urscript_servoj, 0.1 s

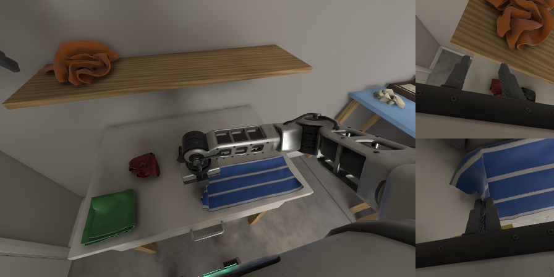R joints 58 25 -87 109 -121 93 84, 335 -59 859, 0 -8 -100, -1 -100 8, 6. L joints 85 62 -52 114 66 -99 51, 495 310 1223, 64 10 -76, 16 -99 0, 50. Torso joints 474. Base. Head -14 49. Camera 116 -19 1344, 64 -16 -75, -25 -97 0
servoj([1.0153, 0.4301, -1.5259, 1.9042, -2.1176, 1.6315, 1.4727]) # right
rq_move(241) # right
servoj([1.4873, 1.0773, -0.9084, 1.9862, 1.1581, -1.7238, 0.8871]) # left
rq_move(139) # left
set_torso([0.474])
set_base([0.000, 0.000, 0.0000])
set_head([-0.2482, 0.8490])

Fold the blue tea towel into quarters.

servoj([1.0327, 0.4955, -1.4957, 1.9676, -2.0802, 1.6414, 1.4577]) # right
rq_move(244) # right
